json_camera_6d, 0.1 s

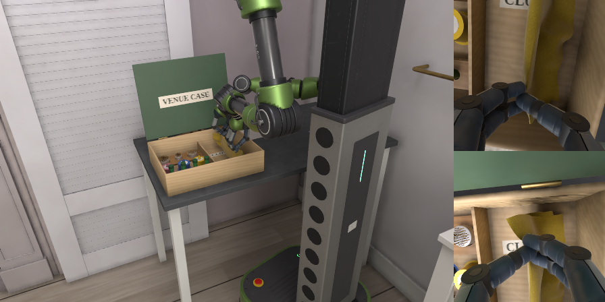R -25 -81 1486, -13 79 59, 91 -15 39, 0, tips 0 0 140, 12 1 144, -12 8 144. L 43 -15 1359, -9 85 53, 91 -15 39, 0, tips 0 -6 140, 12 -13 145, -12 -12 145. Base. Camera 715, -4 -88 -46
{"right": {"position": [-0.025, -0.081, 1.486], "rotation": [-0.402, -0.588, 0.702, 0.907, -0.149, 0.395], "gripper": 0.000, "thumb": [0.000, 0.000, 0.140], "index": [0.012, 0.001, 0.144], "middle": [-0.012, 0.008, 0.144]}, "left": {"position": [0.043, -0.015, 1.359], "rotation": [-0.409, -0.513, 0.755, 0.909, -0.150, 0.390], "gripper": 0.000, "thumb": [0.000, -0.006, 0.140], "index": [0.012, -0.013, 0.145], "middle": [-0.012, -0.012, 0.145]}, "base": [0.000, 0.000, 0.000]}

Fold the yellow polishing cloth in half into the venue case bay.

{"right": {"position": [-0.028, -0.079, 1.486], "rotation": [-0.401, -0.589, 0.702, 0.906, -0.144, 0.397], "gripper": 0.000, "thumb": [0.000, 0.018, 0.129], "index": [0.012, -0.017, 0.134], "middle": [-0.012, -0.007, 0.137]}, "left": {"position": [0.041, -0.013, 1.358], "rotation": [-0.408, -0.514, 0.755, 0.908, -0.145, 0.392], "gripper": 0.000, "thumb": [0.000, -0.023, 0.128], "index": [0.012, 0.006, 0.136], "middle": [-0.012, 0.006, 0.136]}, "base": [0.000, 0.000, 0.000]}
